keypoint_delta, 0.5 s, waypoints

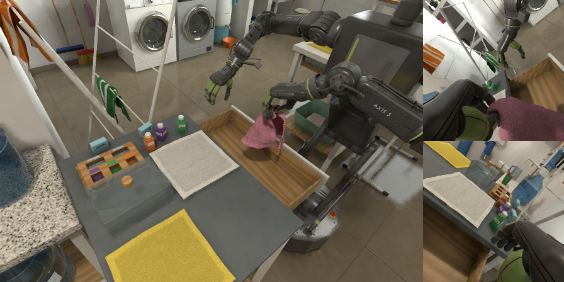R 67 558 828, -10 98 -14, -74 -17 -65, 67, tips 15 6 124, 21 87 125, 4 88 126, -12 88 121, -27 88 110. L 221 434 584, -19 98 4, 75 16 -64, 0, tips 22 -52 117, 21 -68 124, 5 -47 126, -13 -51 121, -28 -53 109. Base. Camera 1495, 4 70 72, 100 -6 0

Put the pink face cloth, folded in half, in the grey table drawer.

R500500500503501503497499498t500500500i500500500m500500500l499501499 L499498499501501500501501500t497486492i499514496m500510493r500500500l500499500 B500500500
